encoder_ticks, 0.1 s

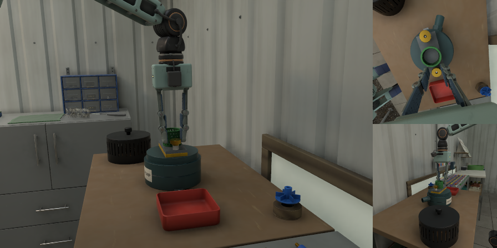R joints -8 30 11 83 -6 67 -69, 556 142 146, 1 0 -100, 100 -2 1, 35. Torso joints 278. Camera 409 -653 326, 22 96 -19, 97 -23 -2
1959,2385,2170,2998,1979,2811,1259,35,278

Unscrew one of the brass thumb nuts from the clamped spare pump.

1969,2411,2171,2957,1980,2832,1241,35,278
